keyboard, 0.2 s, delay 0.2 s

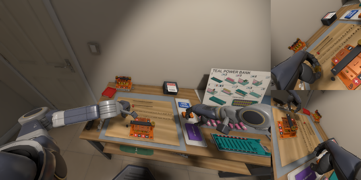R 308 456 238, 0 100 0, -51 0 86, 30, tips 15 24 125, 24 69 125, 7 69 125, -10 40 66, -21 39 60. L -61 512 312, 0 100 0, -29 1 -96, 18, tips 15 -29 124, 24 -62 125, 6 -62 125, -10 -42 57, -22 -41 52. Base. Camera 1463, 0 69 72, 100 0 0

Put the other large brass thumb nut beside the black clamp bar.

R> d1 x1 L> d15 r7 s18 q8 x14 thumb 0 -1 1 middle 0 1 0
